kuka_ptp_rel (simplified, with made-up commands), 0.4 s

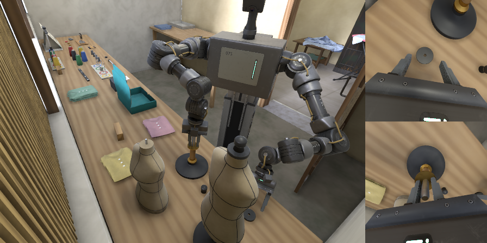R joints 100 6 -110 94 -70 9 156, 508 -56 938, 0 -1 -100, -37 93 0, 26. L joints 42 38 -49 100 -63 -56 -69, 602 265 830, 58 -2 -81, -3 -100 0, 72. Torso joints 751. Camera 1174 238 1582, -72 -38 -58, -49 87 2

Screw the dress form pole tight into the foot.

R: PTP_REL {A1 3.87, A2 -1.77, A3 -6.55, A4 0.83, A5 6.79, A6 3.23, A7 -44.67}
L: PTP_REL {A1 -0.01, A2 0.05, A3 0.03, A4 0.03, A5 0.00, A6 0.05, A7 0.00}
